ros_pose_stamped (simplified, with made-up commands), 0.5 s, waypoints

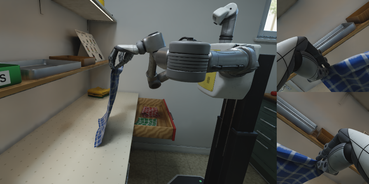R 636 -157 1228, 47 -1 -88, 88 0 47, 0, tips 17 40 134, 25 54 136, 6 53 135, -11 51 132. L 640 126 1228, 47 -3 -88, -88 4 -47, 0, tips 17 -43 134, 26 -56 135, 6 -55 135, -11 -51 132. Base. Camera 517 890 1313, -1 -97 -26, -100 -1 7
right_pose: {position: {x: 0.6363, y: -0.1569, z: 1.2275}, orientation: {x: 0.688, y: 0.684, z: 0.170, w: 0.173}}
right_gripper: {position: 0.0000}
right_thumb: {thumb_x: 0.0169, thumb_y: 0.0402, thumb_z: 0.1339}
right_index: {index_x: 0.0247, index_y: 0.0536, index_z: 0.1356}
right_middle: {middle_x: 0.0064, middle_y: 0.0532, middle_z: 0.1351}
right_ring: {ring_x: -0.0111, ring_y: 0.0511, ring_z: 0.1316}
left_pose: {position: {x: 0.6401, y: 0.1261, z: 1.2277}, orientation: {x: -0.669, y: 0.702, z: -0.176, w: 0.166}}
left_gripper: {position: 0.0000}
left_thumb: {thumb_x: 0.0173, thumb_y: -0.0429, thumb_z: 0.1336}
left_index: {index_x: 0.0257, index_y: -0.0561, index_z: 0.1354}
left_middle: {middle_x: 0.0063, middle_y: -0.0553, middle_z: 0.1354}
left_ring: {ring_x: -0.0115, ring_y: -0.0512, ring_z: 0.1317}
base: {forward: 0.0000, left: 0.0000, turn_left: 0.000}

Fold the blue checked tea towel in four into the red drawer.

right_pose: {position: {x: 0.6359, y: -0.1581, z: 1.2277}, orientation: {x: 0.688, y: 0.684, z: 0.171, w: 0.173}}
right_thumb: {thumb_x: 0.0179, thumb_y: 0.0523, thumb_z: 0.1299}
right_index: {index_x: 0.0229, index_y: 0.0464, index_z: 0.1328}
right_middle: {middle_x: 0.0061, middle_y: 0.0502, middle_z: 0.1336}
right_ring: {ring_x: -0.0111, ring_y: 0.0510, ring_z: 0.1316}
left_pose: {position: {x: 0.6398, y: 0.1250, z: 1.2281}, orientation: {x: -0.670, y: 0.702, z: -0.176, w: 0.166}}
left_thumb: {thumb_x: 0.0184, thumb_y: -0.0521, thumb_z: 0.1306}
left_index: {index_x: 0.0238, index_y: -0.0489, index_z: 0.1327}
left_middle: {middle_x: 0.0061, middle_y: -0.0520, middle_z: 0.1339}
left_ring: {ring_x: -0.0115, ring_y: -0.0521, ring_z: 0.1317}
base: {forward: -0.0996, left: -0.1100, turn_left: -0.015}
